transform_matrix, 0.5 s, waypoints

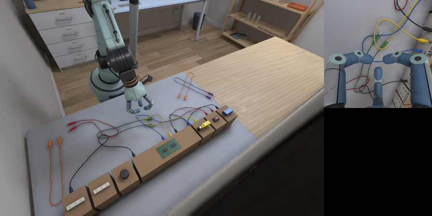R 495 -12 101, 19 16 -97, 94 -30 13, 24, tips 0 -20 132, 17 10 132, -17 10 133. Base. Camera 885 -189 636, -50 38 -78, 54 84 6
matrix: 0.273 0.944 0.186 0.495 0.939 -0.304 0.162 -0.012 0.209 0.130 -0.969 0.101; gripper: 0.024; thumb: 0.000 -0.020 0.132; index: 0.017 0.010 0.132; middle: -0.017 0.010 0.133
base: 0.000 0.000 0.000

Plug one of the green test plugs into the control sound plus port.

matrix: -0.097 0.973 0.207 0.488 0.921 0.008 0.389 -0.013 0.377 0.229 -0.897 0.048
